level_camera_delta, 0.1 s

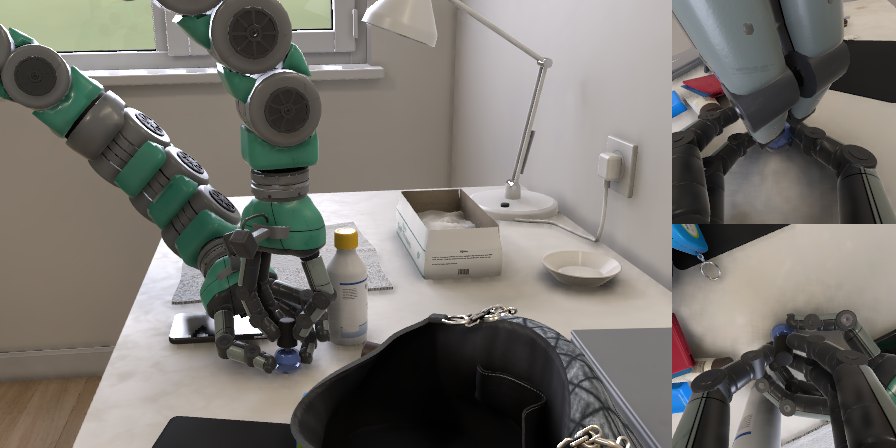R -59 338 699, 0 100 0, -91 0 41, 9, tips 0 -16 145, 12 11 146, -12 9 147. L -68 372 693, 47 38 -80, -88 21 -42, 36, tips 0 14 143, 12 -51 147, -12 -27 147. Camera 390, 0 30 95, 100 2 0

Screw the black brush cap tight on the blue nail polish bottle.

R500501502500544500491t500515494i500489496m500487495 L500500501500500500485t500485494i500500500m500524492
